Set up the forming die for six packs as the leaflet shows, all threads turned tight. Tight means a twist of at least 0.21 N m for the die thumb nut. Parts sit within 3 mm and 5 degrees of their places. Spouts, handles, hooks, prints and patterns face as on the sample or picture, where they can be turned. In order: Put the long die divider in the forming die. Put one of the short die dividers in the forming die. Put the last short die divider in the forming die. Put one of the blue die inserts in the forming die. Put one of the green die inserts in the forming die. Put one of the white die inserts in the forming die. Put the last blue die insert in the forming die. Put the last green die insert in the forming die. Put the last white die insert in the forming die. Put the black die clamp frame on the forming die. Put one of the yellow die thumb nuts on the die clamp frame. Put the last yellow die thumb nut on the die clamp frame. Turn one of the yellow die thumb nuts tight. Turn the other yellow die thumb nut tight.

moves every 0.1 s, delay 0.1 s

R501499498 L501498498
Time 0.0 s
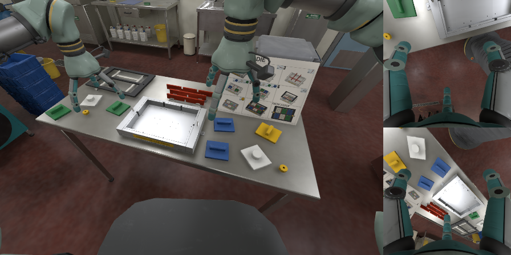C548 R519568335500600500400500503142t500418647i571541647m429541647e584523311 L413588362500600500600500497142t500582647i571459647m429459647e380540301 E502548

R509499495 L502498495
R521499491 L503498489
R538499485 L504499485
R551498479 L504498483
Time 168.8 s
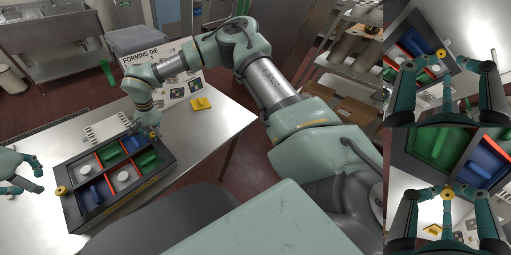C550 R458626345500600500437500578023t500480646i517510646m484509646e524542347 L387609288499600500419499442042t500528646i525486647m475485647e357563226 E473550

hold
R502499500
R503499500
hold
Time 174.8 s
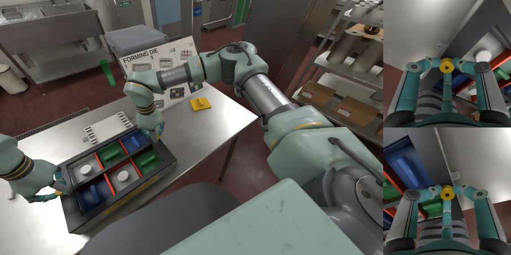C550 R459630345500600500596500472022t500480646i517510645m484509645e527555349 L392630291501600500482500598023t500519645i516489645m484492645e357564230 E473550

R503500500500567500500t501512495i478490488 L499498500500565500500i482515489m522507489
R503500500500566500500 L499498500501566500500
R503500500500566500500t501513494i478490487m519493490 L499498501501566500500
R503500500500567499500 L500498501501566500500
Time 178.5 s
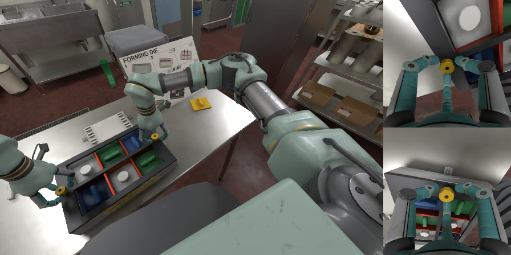C550 R459631345500600500543500410038t500473647i523513646m477513646e529561349 L392630291501600500566500575038t500527646i523487647m477487647e357559231 E473550

R501498499500433500500 L501499499500436500500
R502499499500433500500 L502498499500436500500
R501499499500433500500 L501498499500436500500
R502499499500433500500 L502498499500436500500
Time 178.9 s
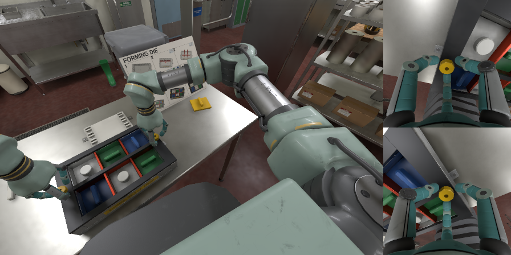C550 R459631345501600500595499468038t500473647i523513646m477513646e527556349 L391630291501600500495500600038t500527646i523487647m477487647e357563230 E473550

R501498499499433500500 L501499499500436500500
R502498500499433500500 L502499500500436500500
R501499500499433500500 L501499500500435500500e502510502
R502499500500433501500 L502499500499435500500
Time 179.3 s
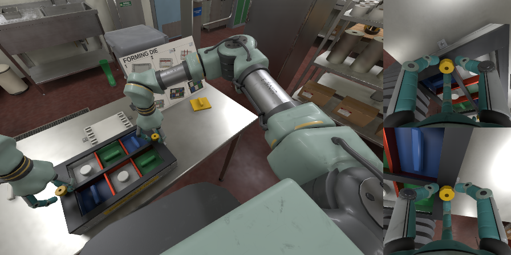C550 R459631345501600500589499546038t500473647i523513646m477513646e526551348 L391630291501600500427500568038t500527646i523487647m477487647e358568229 E473550

R501499499500434501500 L501498499499436500500
R502499499500439500500 L502498500500442500500
R501499499500448500500 L502499499500451500500
R501498499500466500500 L502499499500468500500
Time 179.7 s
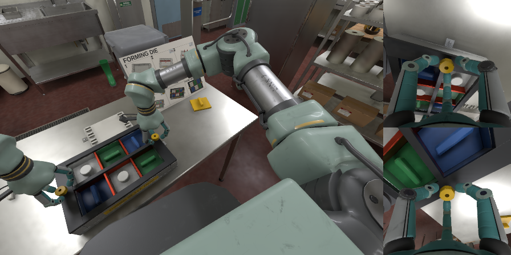C550 R459631345500600500530500595038t500473647i523513646m477513646e525547348 L391630291501600500400501499038t500527646i523487647m477487647e358571229 E473550

hold
hold
R502499500
R502499500500500500500
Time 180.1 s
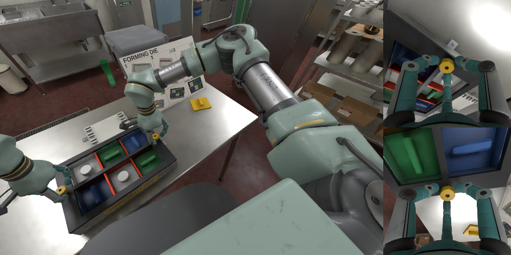C550 R459631345500600500500500600038t500473647i523513646m477513646e525546348 L392630291501600500404501471038t500527646i523487647m477487647e359573229 E473550

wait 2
R501498498t500504500i497498500m503499500 L501498499t500497501i496503500m504502500
R500498497500503500500t500505500i496498500m504498500 L500498499500502500500t500496501i495503500m505503500
R500498497500515500500t500505500i496498500 L500498499500515500500t500495500i495503500
R500498498500530500500t500505500i496498500m504498500 L501498499500530501500i498501500m502501500
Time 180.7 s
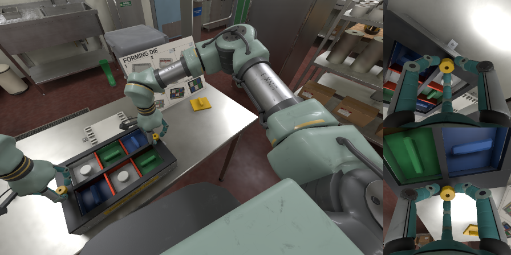C550 R459630345500600500501500600033t500476647i521512647m479512646e525546348 L391630291501600500404501472032t500525647i521488647m479488647e358573228 E473550

R501499499500546500500i496498500m504498500e501511501 L501499499500547501500t500494498i492504497m507504497
R501499499500556500500t500502499i496498498m503498499 L501499499500556501500t500490495i486508492m514507493
R502499499500562500500t500506497i490494495m509494496 L501499499500562500500t500487494i482511489m518509490
R502499499500563500500t500507496i489495494m509494495 L501498499500563500500t500492496i486509492m515507492
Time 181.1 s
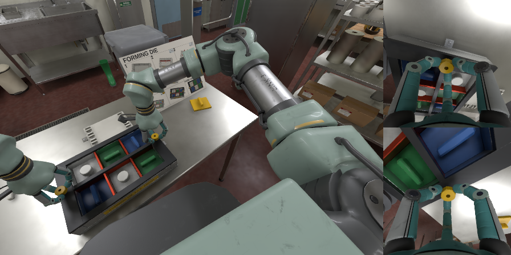C550 R458630344500600500545500589026t500480647i519510647m482511647e525548348 L391630291500600500402500518024t500519645i517489647m481491646e358570229 E473550

R502499499501564500500t500509496i485494493m511493494 L501497499500564500500t500490496i484511491m518507491
R502498499501564500500t500512494i482493491m514491492 L501497499500564500500t500489495i483512490m519508490
R502498499501564500500t500513494i479493490m516490491 L501498499500564500500i482512490m520508490
R502498498500564500500t500514493i479493489m516490490 L500498499501564500500
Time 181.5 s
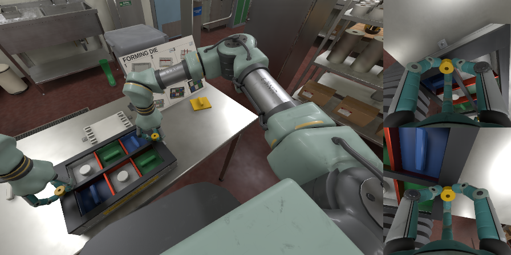C550 R458630344500600500594499533023t500481645i519508646m483510645e526551348 L392630290500600500441501581023t500518645i517489646m481492646e358565229 E473550

R502498498500564500500 L500497499501564500500i483512490m520507490
R502498498500564500500e502518500 L500497499501564500500
R502498497500564500500 L500498499500564501500
R502498497500564500500i479494489m516490490 L500497499500564501500
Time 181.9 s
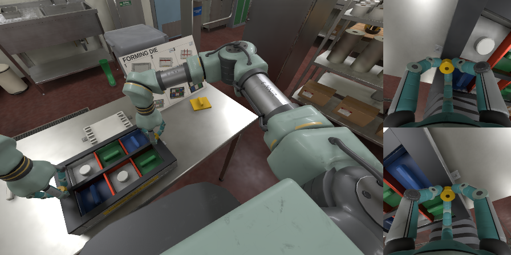C550 R458630344500600500591500459022t500481645i518508646m484510645e527556348 L392630290501600500514500599023t500519645i516489646m481493646e357561229 E473550

R502498497500564500500 L500498499501564500500i484511491m520506491
R502498497500563500500 L500497499501564500500
R502498497500563500500 L499498499501564500500
R501498497500564500500 L499498500500564501500
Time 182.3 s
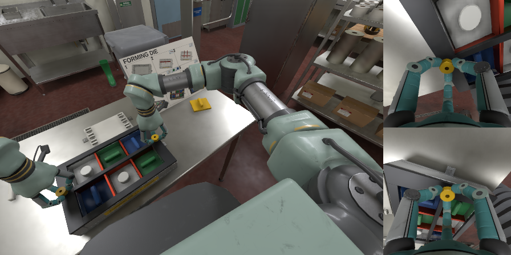C550 R458632344500600500537500407022t500481645i518507645m483509645e528563348 L392632290501600500579500562023t500519645i517490646m482493646e357558230 E473550

R501498497500564500500t500515493i479494489m518490490 L499498500500564501500i484510491m518505491
R501498497500564500500 L500498500500564500500
R501498497500563500500 L500498500501564500500t500489495i484509492
R501498497500564500500 L500498500501564500500m518504492
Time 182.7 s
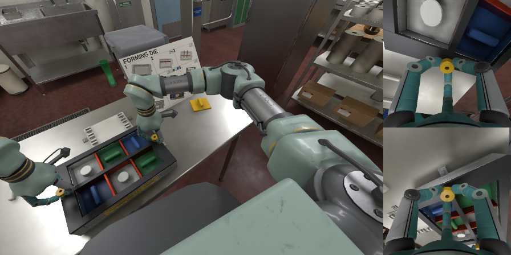C550 R459632345500600501462500407022t500481645i517508645m483509645e529568348 L391632290500600500599500490023t500519645i517490646m482493646e357554231 E473550

R500498497500564500500 L500498500501565500500m517504492
R500498497500563500500 L500498500500564500500i484509491
R500498497500557500500 L500498501500558500500
R500498497500548500500t500514493i480494490 L500498501500549501500
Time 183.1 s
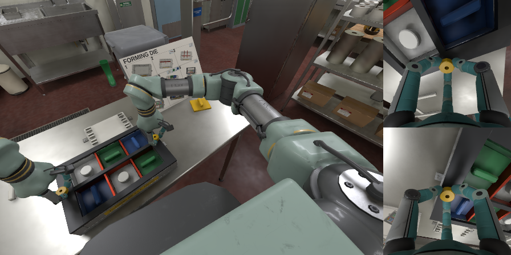C550 R459632345500600501409501459022t500481645i517508645m482509645e529574347 L391632290501600500564499423023t500519645i518490646m483492646e358550232 E473550

R500498498500531501500 L501498500500532501500
R500498498500516501500
L501498500
hold
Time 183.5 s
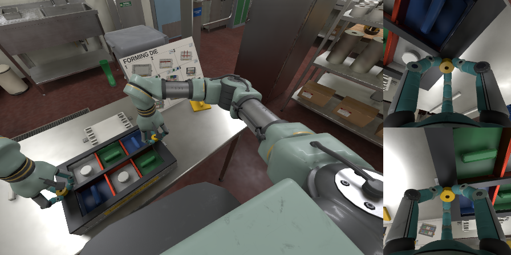C550 R459632344500600500400500503022t500482645i517509645m482509645e529578346 L391632290500600499524499403023t500519645i518490646m483492646e358548233 E473550

Li482508491m516506492
Rt500510495i485495493m515492492 L501498500501500500500t500492496i486506493m512504494
Rt500503499i495498498m505497498 Lt500497499i495502498m504501498
Rt500499500i501500500m499500500 Lt500501500i501500500m499500500
Rt500498500i502501500m498501500 L501498500500500500500t500502500i502499500m498499500
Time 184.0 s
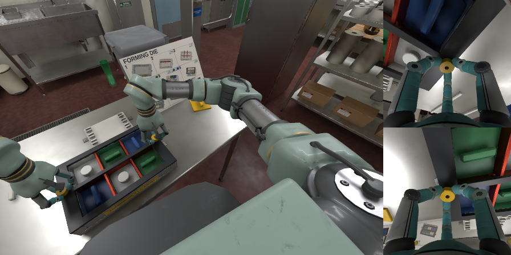C550 R459632344500600500400500504023t500481645i517509645m481509646e529578346 L391632290500600500524500403024t500519645i518490646m483492646e358548233 E473550

Rt500497500i503502500m498502500 Lt500503500i503498500m498498500
Rt500497500i503502500m498502500 Lt500503500i503498500m497497500
Lt500503500
Rt500498500i502502500m499501500 Lm497498500
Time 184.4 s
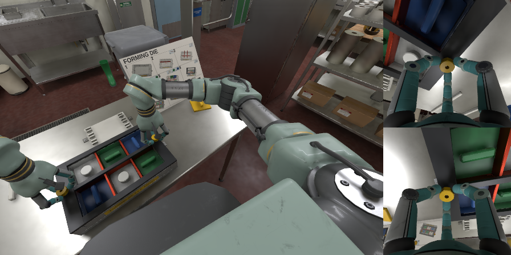C550 R459632344500600500400500504030t500478646i520510646m479511646e529578346 L391632291500600500524500403030t500523646i521489647m480490646e358548233 E473550

Rt500498500i502502500m499501500 Lt500502500i501499500m498498500
Rt500497501i502502501m499502501 Li501499500
R501499499500497500500 L501499499500498500500t500502501
R501499499500484500500 L501499499500485500500m499499501
R501499499500467500500 L501499499500470500500i500499500
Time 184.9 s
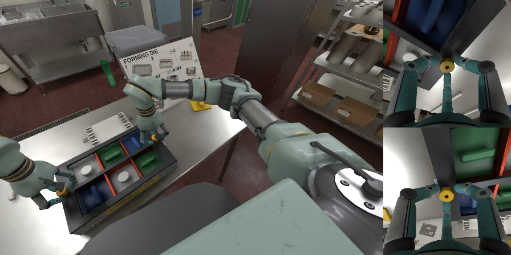C550 R459632344500600500400500503036t500474646i523513646m477513647e529578346 L391632291500600500524500403037t500526646i523487647m477488646e358548233 E473550

R502498500500450500500 L501498499500453500500
R502498500500439500500 L501498499500444500500
R502498500500433500500 L502498499500438500500
R501499499500431500500 L502499499500437500500
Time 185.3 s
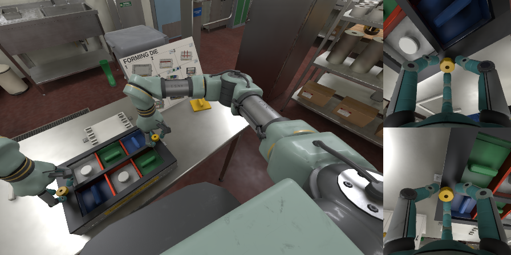C550 R459632344500600500411500454037t500474647i523513647m477513647e529574347 L391632291501600500565500424038t500527647i523487647m476487647e358551232 E473550

R501499499500431500500 L502499500500436500500
R501499499500431500500 L501499500500436500500
R501498499500431500500 L501499499500436500500
R502498500500431500500 L501498499500436500500
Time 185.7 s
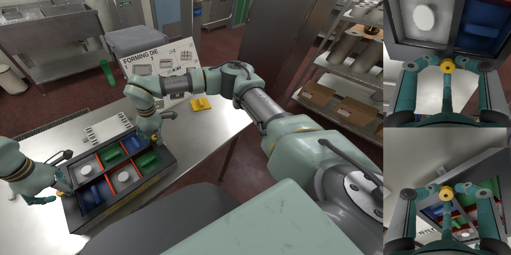C550 R459632344500600500473500404037t500474647i523513647m477513647e529567348 L391632291501600500600499490038t500527647i523486647m476487647e357555231 E473550

R502499499500431500500 L501498499500436500500
R502499499500431500500 L502498499500436500500
R501499499500431500500 L502499500500436500500
R501498499500431500500 L502499500500436500500
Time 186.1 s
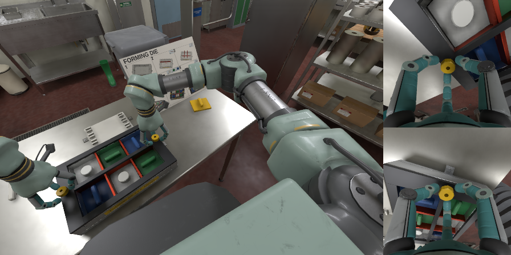C550 R459632344500600500553500415037t500474647i523513647m477513647e528561349 L391632291501600500578499562038t500527647i523486647m476487647e357559230 E473550

R501498500500431500500 L501499500500436500500
R501499500500431500500 L501498499500436500500
R502499499500431500500 L501498499499436500500
R502499499500431500500 L502498499499436500500
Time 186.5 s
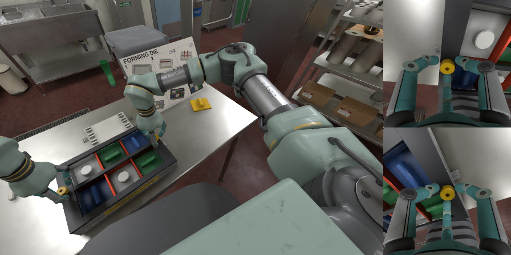C550 R459632344500600500598500482037t500474647i523513647m477513647e527555348 L391632291501600500513500599038t500527647i523486647m476487647e357564229 E473550

R502498499500431500500 L502499500500437500500
R501498500499431500500 L502499500500437501500e502509503
R501499500499431500500 L501499499500436501500
R501499500500432500500 L501498499500436500500
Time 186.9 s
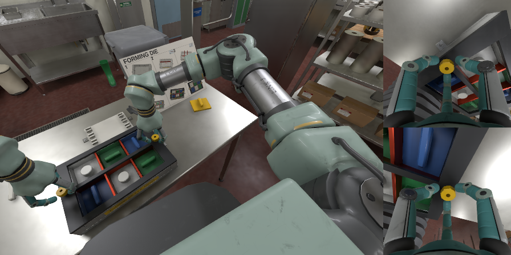C550 R459632344500600500580500560037t500474647i523513647m477513647e526550348 L391632291501600500441500581038t500527647i523486647m476487647e358568229 E473550

R502499499500438500500 L501499499500436500500
R502498499500447500500 L502498499500437500500
R501498499500466500500 L502499500500442500500
R502499499500483500500 L502499500500451500500
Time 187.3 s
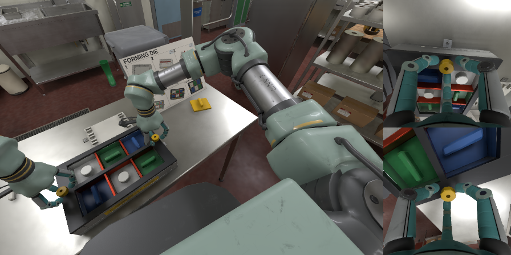C550 R459632344500600500517500599037t500474647i523513647m477513647e524547348 L391632290500600500402500517038t500527647i523486647m476487647e358572228 E473550

L501499500500469500500
L501498500500485500500
hold
L502498499500499500500
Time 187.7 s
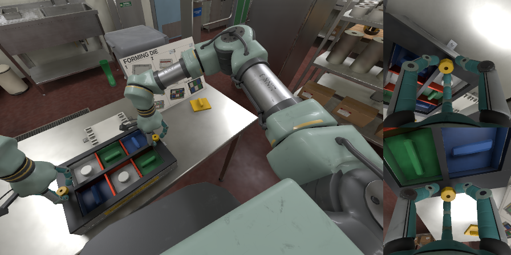C550 R459632344500600500502500600037t500474647i523513647m477513647e524546348 L391632291500600500404500473038t500527647i523486647m476487647e359575228 E473550

hold
hold
R501498500t500504500i496498500m504498500 Lt500495500i496502500m505502500
R501498500500503500500t500505500m505497500 L501499499500503500500i495503500
R501498500500516500500t500505500i496498500m505497500 L501499499500515500500t500494500m505503500
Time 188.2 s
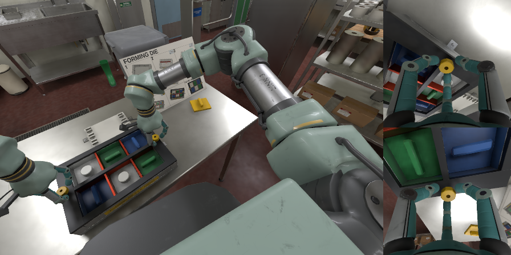C550 R459632344500600500502500600036t500474647i522513647m477513647e524546348 L391632291500600500404500472037t500526647i523487647m477487647e359575228 E473550

R501499500500532500500t500501500i499499500m502499500 L501499499500530500500t500499499i499501499m502501499
R501499499500550500500t500506498i492495497m508495497e501513501 L502498500500546500500t500494497i493504496m508505496
R502499499500561500500t500512495i485491493m515491492 L502498500500556501500t500489495i486509492m515508492
R502499499500567500500t500515493i480489489m520488488 L501498500500562501500t500484493i479513488m522512488
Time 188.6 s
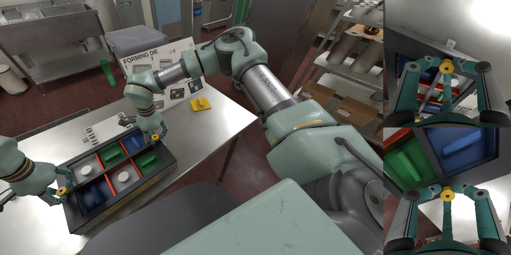C550 R458631344501600500533500594027t500479646i519510647m481512647e524547348 L391632290501600500400501501027t500521646i519488646m481490646e358573228 E473550

R501498498501568500500t500510495i483492491m516490491 L501497499500563500500t500480490i474516483m526514483
R501498498501569500500i484494492m514490492 L501498499500564500500t500481490i475516484m525514484
R501498498501569500500 L501498499501564500500t500483491i477515485m525513485
R502498498500569501500i483493492m514489492 L501498499501564500500t500488495i484512491m518509491
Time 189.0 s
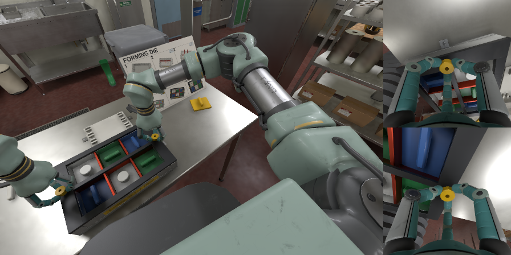C550 R458631344501600500591499542023t500482645i519509646m484511646e526551348 L392631290500600499427501568023t500518645i517489645m482491645e358568229 E473550

R502498498500569501500 L501498499500564500500t500490495i486511492m517508492
R501498498500569500500t500511495i482493491 L501498499500563500500m517507492
R501498498500569500500 L501498499500564500500t500489495m518508491
R501498498500569500500 L501498499500564500500t500489495i487510493m516507492
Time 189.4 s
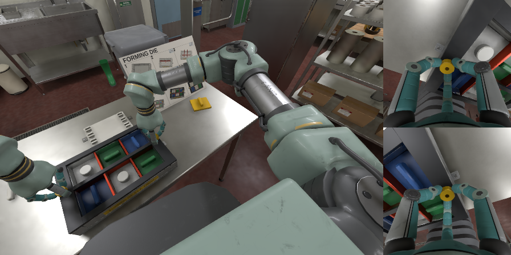C550 R459631344500600500592500461023t500481645i519508646m483511646e527555348 L392631290500600500495500600024t500519645i517489645m482491646e357563229 E473550

R501498497500569500500e500520499 L500498499500564500500
R501498497500569500500 L500498499500563500500i486510493m517507492
R501498498500569500500 L500498499500563500500t500487494i483511491m519508490
R500499498500569500500 L500498499501564500500t500485493i482512489m521509489
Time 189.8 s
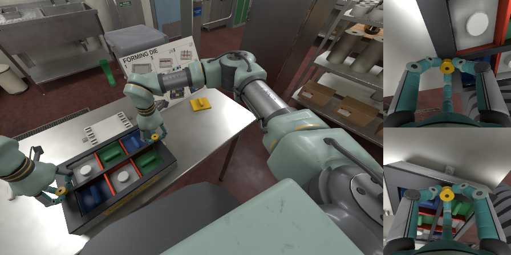C550 R459632344500600500534500406023t500481646i518508646m483510646e528562348 L391632290501600499566500576024t500519645i517490646m482491646e357560230 E473550

R500498498500569500500 L500498499501564500500i481512489m522510488
R500498498500569500500 L500498499501564500500i482512489m521509489
R500498498500569500500 L500498499500564500500m520509489
R500498498500569500500 L500498499500564501500
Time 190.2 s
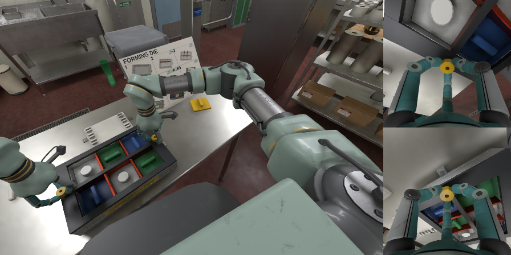C550 R458632344500600500454500411023t500481646i518508646m483510646e529568348 L391632290501600500600499509023t500519646i517490646m483492646e357556231 E473550

R500498498500567500500 L500498499500564501500t500486493i482511490m519508490
R501499498501562500500 L500498499500564500500
R501499498501552500500 L500498499500563500500
R501498498500534500500 L500498499500557500500
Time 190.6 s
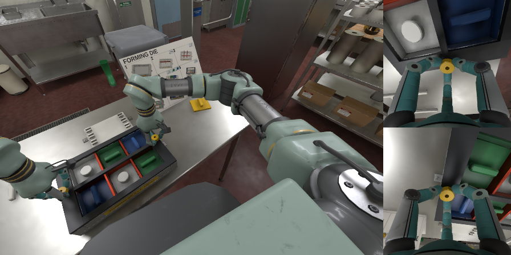C550 R458632344500600500404500472023t500481646i518508646m483510646e529574347 L391632290500600500578500438023t500520646i517490646m483491646e357552232 E473550

R500498499500517500500 L500498499500549500500i482510490m517508491
Ri484494492m517491491 L500498499500532500500
hold
hold
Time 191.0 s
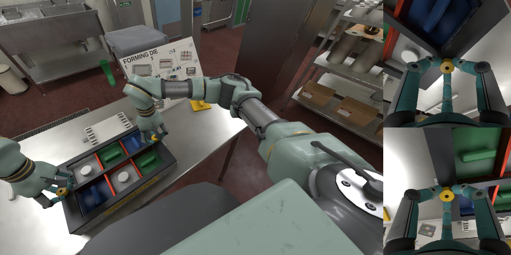C550 R458632344500600500400500502023t500481646i517509646m482510646e528577346 L391632290501600500529499404023t500519645i518490646m483491646e358549233 E473550

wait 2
Rt500506497i492496496m509496496 Lt500493497i491506496m509505496
Rt500501500i499500500m501500500 Lt500499500i499500500m501500500
R501499499t500498500i501501500m499501500 Lt500502500i501499500m499499500
Rt500497500i502502500m498501500 Lt500503500i502499500m498499500
R501499499t500497500i503502500m497502500 Lt500503499i502498499m497498499
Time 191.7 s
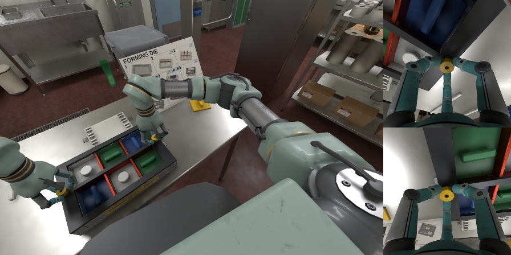C550 R458632344500600500400500502027t500479646i519510646m481511647e528577346 L391632290501600500525500403027t500521646i520489647m482490646e358549233 E473550

Rt500497500i503502500m497502500 Lt500503500i502499500
Ri503502500 Lt500501500i502499500
Rt500497500m498501500 L502499499t500501500m498499500
Ri502502500 Lt500502501i501499500m498499501
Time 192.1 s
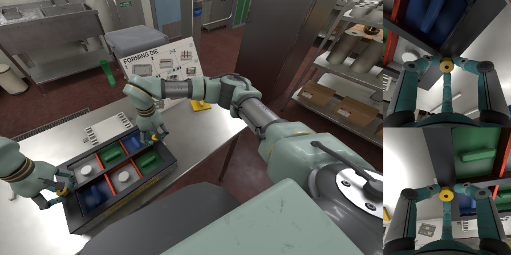C550 R458632344500600500400500502034t500475646i522512646m478513647e529577346 L391632290501600500525500403033t500524646i522487646m479488645e358549233 E473550

Li501499500m498498501
R501499499500492500500 L502499500500492500500t500502501
R501499499500478500500 L502499500500478500500
R501499499500461500500t500499501 L501499500500461501500t500501500m499499500
R502499499500448500500 L501498499500447501500e500506501
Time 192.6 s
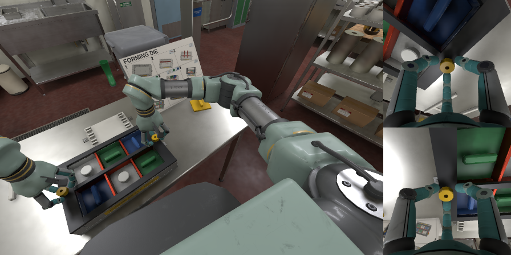C550 R458632344500600500401501487037t500474646i523513646m477513647e529576346 L391632291501600500539499408037t500526647i523487647m478487646e358550233 E473550

R502499500499440500500 L501498499500440500500
R502498500499437500500 L502498499500437500500
R502498500500436500500 L502499499500436500500
R501499499500436500500 L502499499500435500500
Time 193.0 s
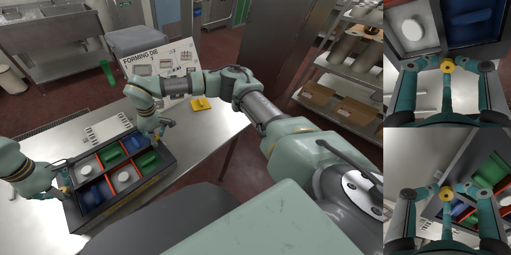C550 R458632344501600500433500426038t500473647i523513646m477513647e529570348 L391632291501600500589499455038t500527647i523486647m477486646e358552232 E473550

R501499499500436500500 L501499499500435500500
R501499499500436500500 L501498499500435500500
R502498499500436500500 L501499499500436501500
R502498499500435500500 L501499500500436501500
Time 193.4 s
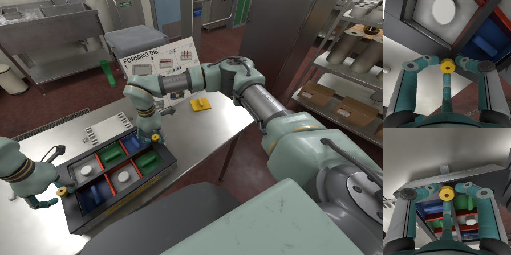C550 R458632344500600500503500400038t500473647i523513646m477513647e528564348 L391632290501600500595499531038t500527647i523486647m477486646e357557231 E473550

R502499499499435500500 L502499500500435500500
R501499499499436500500 L502498500500435500500
R501499500500436500500 L501498499500435500500
R501498499500436500500 L501498499500436500500
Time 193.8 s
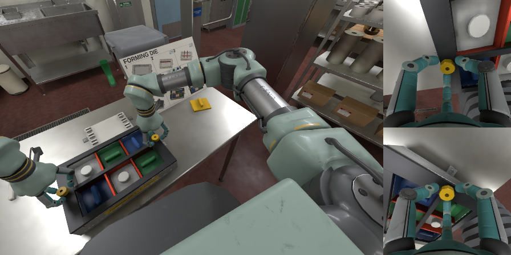C550 R458632344501600500572500431038t500473647i523513646m477513647e527559349 L391632291501600500546500589038t500527647i523486647m477486646e357561230 E473550

R502498500500436500500 L501499499500436500500
R502498499499436500500 L502499499500436500500
R501499500500436500500 L502499499500435500500
R501499499500436500500e496493499 L502498499500435500500
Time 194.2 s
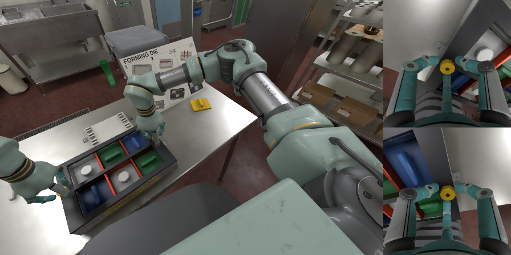C550 R459632344501600500600499501038t500473647i523513646m477513647e526554348 L391632291501600500471500596038t500527647i523486647m477486646e357566229 E473550

R501499499500436500500 L501498500500435501500
R502499499499435500500 L501499500499436500500
R502499499499435500500 L502499500499436500500e502511502
R501498500499435501500 L502499499500435500500
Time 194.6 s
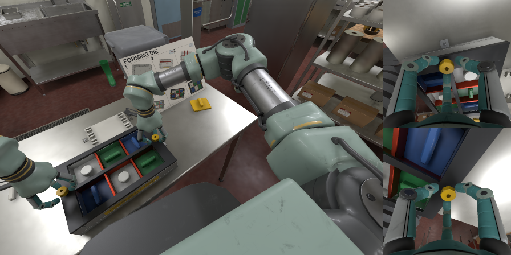C550 R458632344501600500571499570038t500473647i523513646m477513647e525551348 L391632291501600500412501548038t500527647i523486647m477486646e358570229 E473550

R501498500500439500500 L502498499500439500500
R502499499500446500500 L502499499500445500500
R502499499500459500500 L501499500500459500500
R502499499 L501499500500476500500
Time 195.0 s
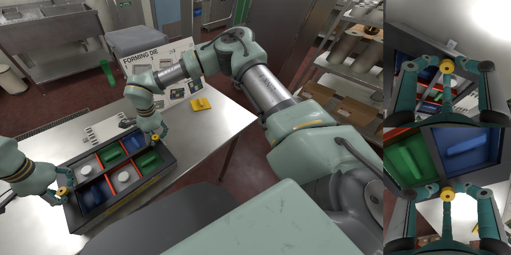C550 R458632344501600500508500600038t500473647i523513646m477513647e524547348 L391632290501600500402501479038t500527647i523486647m477486646e359574228 E473550

R501499500500491500500
hold
hold
hold
R502498499t500506500i497498501m505498500 L502497499t500495500i496503500m503502500
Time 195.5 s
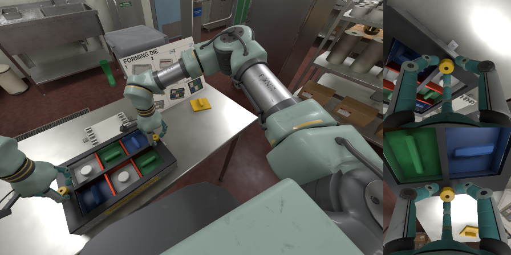C550 R458632344501600500495500600038t500473647i523513646m477513647e524546347 L391632291501600500406501466038t500527647i523486647m477486646e359576228 E473550

R502498498500502501500 L502497499500503501500
R502498498500515501500t500506500i496498501m505497500 L502497499500515501500t500495500m503502500
R502498499500530500500t500504500i495497500m504498500 L501498499500531500500t500496500i496502500m503502500
R502499499500547500500t500503498i496498498m504497498 L501498500500547500500t500497500m503502500
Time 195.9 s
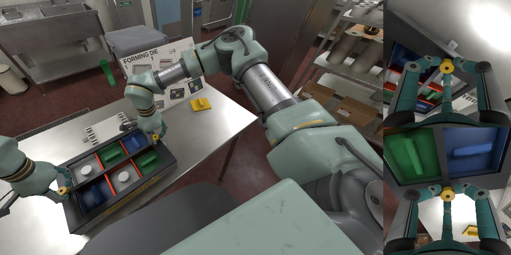C550 R458632344500600500504500600029t500479647i520512647m481512647e524546348 L392632290500600500403500475030t500522647i520489647m480488646e359575228 E473550

R502499499500557500500t500506497i492495496m509494496 L501499500500557500500t500499500i499500500m500501500
R501499499500562500500t500501500i497499499m502497499 L501498500500562500500t500494497i493504496m506504497
R501498499500564500500t500502500i495499499m503497499 L501499499500564500500t500489495i487509493m512506494
R501498499500564500500t500506498i489496496m508494496 L501498499500564500500m513505494
